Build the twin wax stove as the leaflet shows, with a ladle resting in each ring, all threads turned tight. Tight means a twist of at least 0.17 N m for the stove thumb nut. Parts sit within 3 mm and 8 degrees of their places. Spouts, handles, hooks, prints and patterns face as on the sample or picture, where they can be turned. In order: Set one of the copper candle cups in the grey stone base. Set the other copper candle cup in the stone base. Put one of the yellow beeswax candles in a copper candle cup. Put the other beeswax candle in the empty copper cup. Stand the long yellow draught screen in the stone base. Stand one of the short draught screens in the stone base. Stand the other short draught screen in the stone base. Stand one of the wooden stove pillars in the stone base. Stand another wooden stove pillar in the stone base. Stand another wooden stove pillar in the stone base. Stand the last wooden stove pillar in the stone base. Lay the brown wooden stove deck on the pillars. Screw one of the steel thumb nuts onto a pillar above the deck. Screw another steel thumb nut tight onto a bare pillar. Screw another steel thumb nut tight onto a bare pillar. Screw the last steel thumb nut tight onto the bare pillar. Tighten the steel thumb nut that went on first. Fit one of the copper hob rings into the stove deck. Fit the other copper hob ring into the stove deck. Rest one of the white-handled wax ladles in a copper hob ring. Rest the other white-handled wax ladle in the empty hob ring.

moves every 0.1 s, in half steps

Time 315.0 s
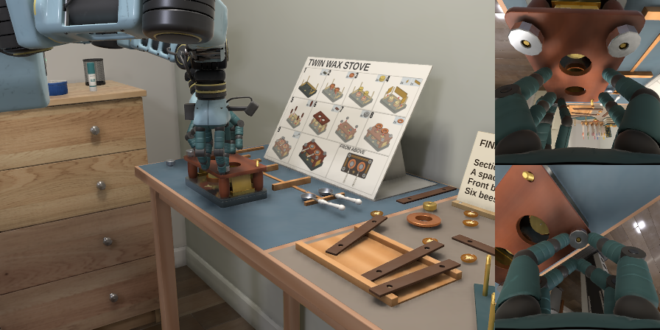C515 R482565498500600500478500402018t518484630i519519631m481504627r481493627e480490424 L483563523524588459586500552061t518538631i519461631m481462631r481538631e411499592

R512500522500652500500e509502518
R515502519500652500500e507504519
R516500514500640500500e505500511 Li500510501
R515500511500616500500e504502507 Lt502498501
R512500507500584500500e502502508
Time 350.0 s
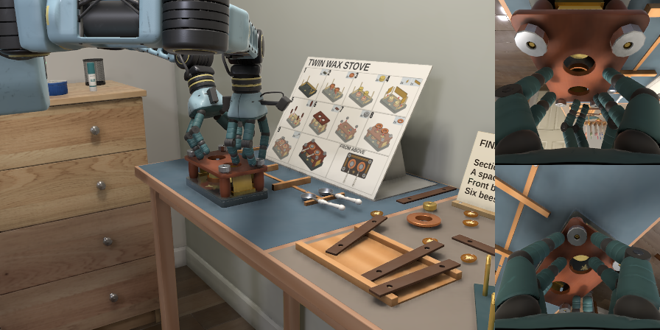C515 R499564508500600500468500405031t519477631i519524631m481523631r481477631e483496434 L483563523523588458587500549060t519538631i519462632m481462631r481538631e411500592

R500502477500356500500e495494481 Lt500502500
R507500478500356500500
R511500480500356500500
R514500482500356500500
R517502485500354500500
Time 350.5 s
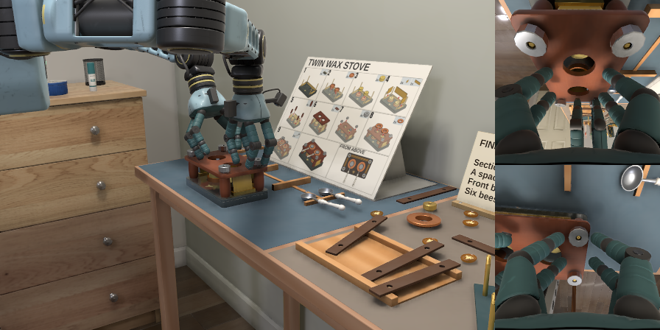C515 R500564503500600500566500424031t519477631i519524631m481523631r481477631e482495431 L483563523523588458587501550060t518538631i519462631m481462631r481538631e411500592

R520502489500354500500 Lt501502500
R523502492500354500500e502494501
R524500498501356502500 Li500496501
R523500502500356500500
R520500507500360500500t500505500i500494500m500495500r500505500
